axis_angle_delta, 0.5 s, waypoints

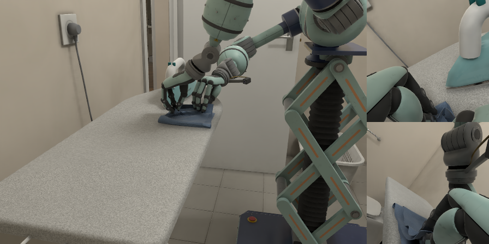R 440 349 906, 22 56 -80, 29 75 60, 0, tips 14 39 125, 21 50 126, 3 48 126, -13 47 122. L 533 363 907, 9 -13 -99, -100 -5 -8, 0, tips 14 -37 125, 21 -47 125, 4 -50 125, -12 -47 122. Camera 264 1332 1214, 22 -91 -34, -97 -24 0

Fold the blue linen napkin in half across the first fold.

right position: 0.0 0.0 0.0; thumb: 0.2 1.6 -0.5; index: -0.1 -0.9 -0.4; middle: 0.1 -0.5 -0.3; ring: 0.0 0.1 0.0
left position: 0.5 0.1 -0.1; thumb: 0.2 -0.4 -0.2; index: 0.0 -0.5 0.1; middle: -0.1 -0.7 0.0; ring: -0.1 -0.9 0.0
